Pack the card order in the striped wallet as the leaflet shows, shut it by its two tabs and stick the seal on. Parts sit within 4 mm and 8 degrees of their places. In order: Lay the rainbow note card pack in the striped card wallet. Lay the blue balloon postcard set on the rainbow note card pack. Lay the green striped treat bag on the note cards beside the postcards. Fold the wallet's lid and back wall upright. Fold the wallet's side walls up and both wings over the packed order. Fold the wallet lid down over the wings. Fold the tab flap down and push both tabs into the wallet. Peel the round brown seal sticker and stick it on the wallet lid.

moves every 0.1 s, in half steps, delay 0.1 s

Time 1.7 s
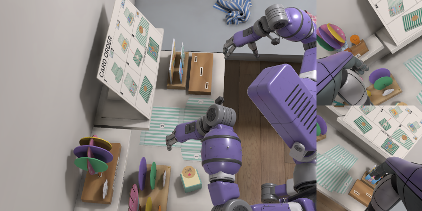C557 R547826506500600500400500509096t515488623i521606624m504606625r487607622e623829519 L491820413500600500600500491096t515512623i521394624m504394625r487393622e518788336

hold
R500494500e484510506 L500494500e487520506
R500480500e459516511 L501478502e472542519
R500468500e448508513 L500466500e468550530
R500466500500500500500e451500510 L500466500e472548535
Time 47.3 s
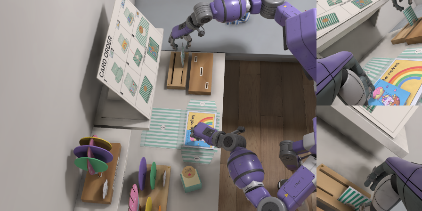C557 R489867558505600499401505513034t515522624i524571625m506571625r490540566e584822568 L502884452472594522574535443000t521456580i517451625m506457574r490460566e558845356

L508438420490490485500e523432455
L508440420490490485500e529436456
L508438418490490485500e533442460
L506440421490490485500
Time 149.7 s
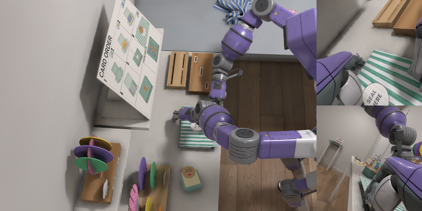C557 R524890480491579439474439425000t521544581i517548625m506544574r490540566e578823564 L496895472511599492580487441096t515530612i521378614m504377615r488376611e535807400

R500522498 L504500501
R500520498 L504500500
R500522498 L504500500498500498500
R498522496 L504502500
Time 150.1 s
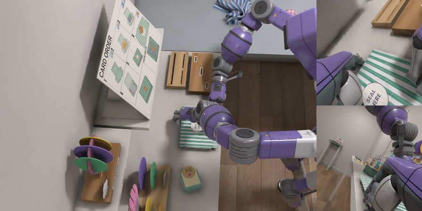C557 R524894480491579439474439425000t521544581i517549625m506544574r490540566e577826563 L497894472511599492580487441096t515529613i521378614m504377615r488376611e535807400

R496520497 L506502499
R492516497 L508502499500502498500i501501500
R490510499503498506500 L508502499
R490504501503496512500 L506502501498500498500i502504502
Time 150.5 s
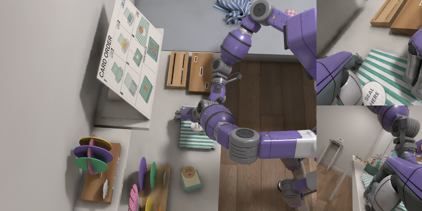C557 R524897480491579439475439425000t521544581i517548625m506544574r490540566e576828562 L498895472512599491580485441096t515529613i520375611m504377615r488376611e535807399

R490500501502494516500 L506502501
R490496501502494518500 Li503506504
R490494501504494518500 L506502499i503508505
R490494501504492518500 Li503509506
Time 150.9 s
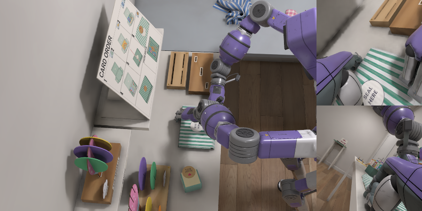C557 R523896479486578439484438423000t521544581i517547624m506544574r490540566e576829562 L499895472512599491580485442096t515529613i520373610m504377615r488376611e535806400

R488492499502494518500 Li503511507
R486492502502496516500 Li504512507
R488494501i499504501 Li504513507
R490494501502500504500i499504501 L506504501i504514507
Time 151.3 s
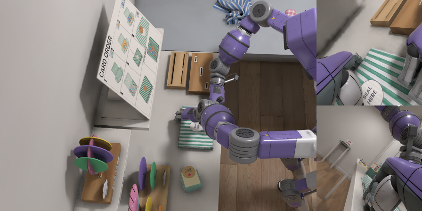C557 R521895479480578440495438422000t521544581i517546624m506544574r490540566e576829562 L499895472512599491580485442096t515529613i520373611m504377615r488376611e535806400

L506508501502504502500i504514507
R496498502t500501499i499505501 L508512499505504505500i504514507e500516482
L510514499507502507500i504514507e499526476
Re496494499 L510514499507502507500e499524478
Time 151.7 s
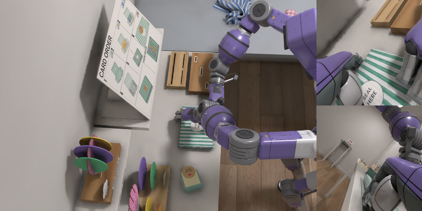C557 R521895479479578441497439421000t521544581i517546624m506544574r490540566e576828562 L499895472510599493580488442096t515530612i521376612m504377615r488376611e535808398

R492496501i499506502 L510516499t500498501i503513507
L508520499i503513507
Lt501497502i503513507
Ri499506501 Lt501496503i503513506
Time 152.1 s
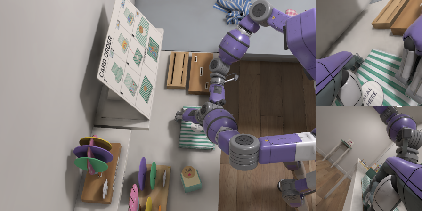C557 R522895479479578441497439421000t521544580i518547624m506544574r490540566e575828561 L499896472506600496581492442096t514532611i521377614m504377615r488376611e535810396

Lt502495503
Lt502495503
Ri498507502 Lt502494503
R492500501t499500500 L508516499498504498500i503513506
L504512500498504496500t501495503
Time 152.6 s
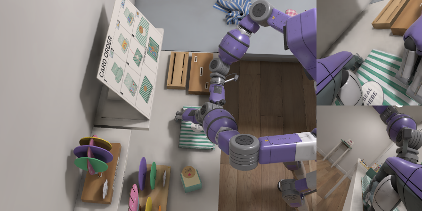C557 R522895479479578441497439421000t521545580i517547624m506544574r490540566e575828561 L499896472507600495581492442096t515531611i521377613m504377615r488376611e535810396

R494502501 L500508500495504495500t501499501i501506503m500501500r500502501
R494502501 L500506502495502493500t500498502i500504503m500502501r500507505
R494502501t500499501 L504508501t500495503i500505503m500503501
R492502501 L508506499t500494503i500506503m500503501
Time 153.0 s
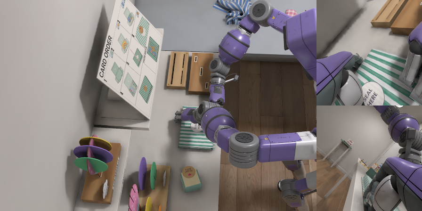C557 R522895479479578441496439421000t521545580i517550625m506544574r490540566e576828562 L498896472510599493580488442096t515529613i520377613m504378615r488380614e535810398

R492502501 L512506499t500497502i501506503
R490502501i499503500 L512508499500502500500t501500500i502505503m500499500
L512508499m500499500
R488500501i499502500
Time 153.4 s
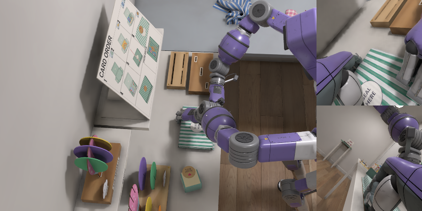C557 R521896479479578441497439421000t521544580i517550625m506544574r490540566e575828561 L499896472510599493580488442096t514527614i518374612m504379616r488383616e535810397

Ri499504501 Lt501502499i503506504
Lt501503498i503506504
L508508501m500499500
Ri499505501 Lt500502499i503506504
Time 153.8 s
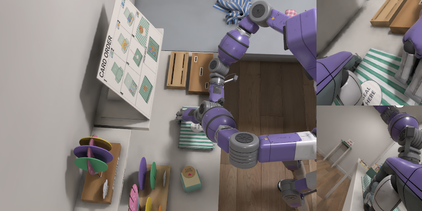C557 R521896479480578441497439421000t521544581i517548625m506544574r490540566e575828561 L499896471510599493581488442096t515530613i518373611m504378615r488383616e535810397

Li503507504
Lt500496502i503509505m500502500
Ri498506501 L504504503498504498500t500488506i503514507m500505501
R494498503 L501498506498504496500t501478510i502519509m500508502
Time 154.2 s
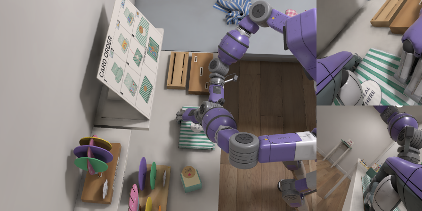C557 R521896479479578441497439421000t521544581i517548625m506544574r490540566e575828561 L499896471510599493581488442096t515530613i518373611m504378615r488383616e535810397

Ri498507501 L495492509495504493500t501476510i502521509m500508502
L489488509493504491500t501478508m501507502
Ri498507501 L491488509495504493500t501482506i503518508m501506503r499502501
Ri498507501 L497490506498502496500t500487503i503516507
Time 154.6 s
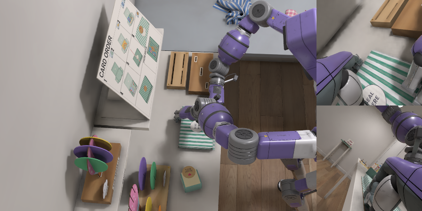C557 R521896479479578441497439421000t521544581i517549625m506544574r490540566e575828561 L497893473515598489580481442096t516507623i518383616m504387618r488383616e535809400

Ri498507501 L500496504500502498500t500489502i502516507m500504503r500504502
R494498501 Lt500490500i502517506m500505502r500504503
Ri498507501 L506506501t500490500i502518506m500507503r500506504
Rt500500499 L510508499502502502500t500490500i502519506m500506503r500506504
